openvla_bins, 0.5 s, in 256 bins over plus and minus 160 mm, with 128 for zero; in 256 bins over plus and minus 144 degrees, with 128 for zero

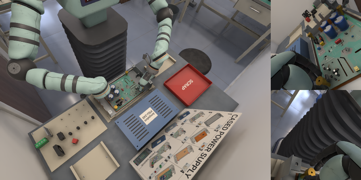R -193 -9 762, -8 47 88, -21 -87 45, 21, tips 13 23 105, 18 56 106, 3 56 106. L 37 -17 789, -8 46 88, 56 -71 42, 20, tips 13 -23 105, 18 -55 105, 3 -56 105. Base. Camera 731, 8 -47 -88

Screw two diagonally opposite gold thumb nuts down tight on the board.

129 130 129 130 114 102 65 128 128 128 128 128 128 128 128 128 128 129 129 130 114 102 64 127 128 128 128 128 128 128 128 128 128 128 128
